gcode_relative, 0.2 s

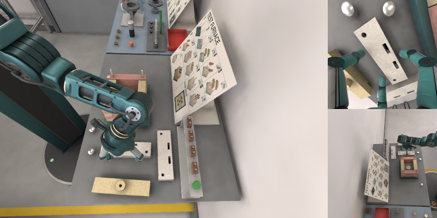R 463 51 39, 0 0 -100, 44 90 0, 88, tips 0 -52 152, 45 26 153, -45 26 152. Base. Camera 653 -37 605, -26 47 -85, 83 56 5

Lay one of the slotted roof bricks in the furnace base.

G91 G1 X0.6 Y-0.3 Z-15.4 A-0.6 B-0.4 C0.0 S84.7
M100 (thumb) 0.0 3.2 0.0
M100 (index) -2.2 -1.2 0.0
M100 (middle) 2.2 -1.2 0.0
